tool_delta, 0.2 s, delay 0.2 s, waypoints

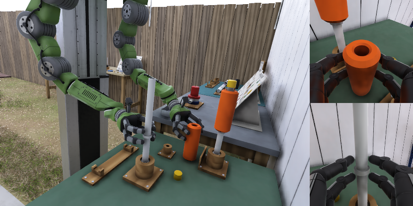R -3 260 504, 60 -1 -80, -80 0 -60, 25, tips 18 -20 147, 18 21 146, -18 21 146, -18 -19 146. L 180 309 635, 39 42 -82, -90 0 -43, 47, tips 18 31 146, 18 -32 146, -18 -31 146, -18 32 146. Base. Camera 418, 3 29 96, 100 -9 0

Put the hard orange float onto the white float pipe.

R499500491500500499509t500494500i500505500m500505500r500493500 L508501497499500500486t500483495i500525492m500525492r500474492 B500500500
